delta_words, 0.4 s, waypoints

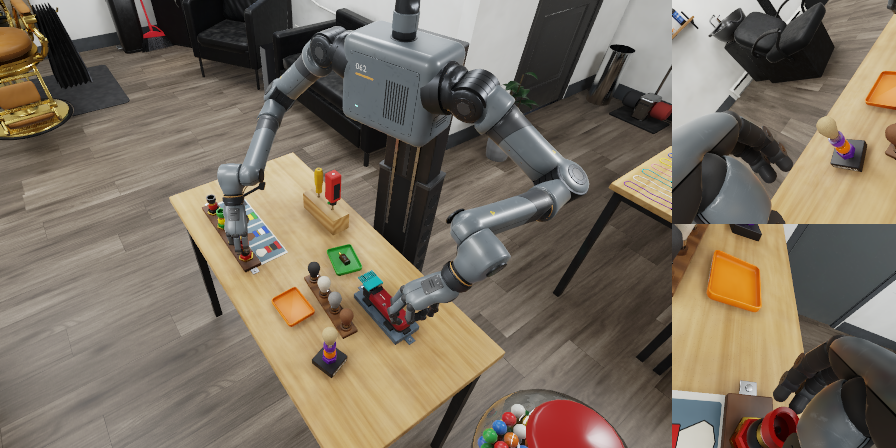R -281 979 931, -1 99 10, 8 10 -99, 43, tips 17 17 124, 26 76 125, 6 76 125, -13 40 66. L 182 776 528, 0 100 0, 99 0 16, 58, tips 17 -10 124, 27 -84 125, 6 -85 125, -13 -40 66. Base. Camera 1064, 1 69 72, 100 -1 0

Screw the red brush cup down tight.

R left 1 up 1 away 1 ccw 53 close 1t500500500i500500500m500500500r500500500 L near 1 open 1t500500500i500500500m500499500r500500499 B500500500
